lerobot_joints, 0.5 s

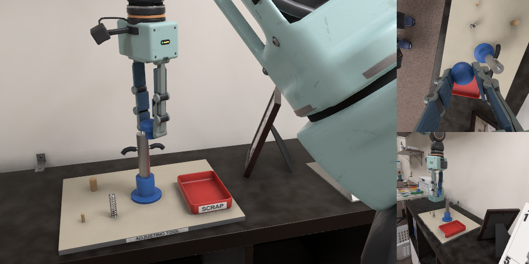R joints -44 40 -50 85 -148 -69 -130, 567 114 213, 1 1 -100, 87 49 1, 36. Torso joints 322. Camera -97 190 466, 90 -22 -38, -25 -97 -1
{"j1.pos": -43.5, "j2.pos": 40.2, "j3.pos": -49.6, "j4.pos": 84.7, "j5.pos": -147.5, "j6.pos": -69.5, "j7.pos": -130.2, "grip.pos": 26, "t1.pos": 321.5}

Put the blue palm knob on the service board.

{"j1.pos": -47.7, "j2.pos": 41.9, "j3.pos": -52.5, "j4.pos": 92.8, "j5.pos": -143.3, "j6.pos": -63.5, "j7.pos": -114.3, "grip.pos": 22, "t1.pos": 321.5}
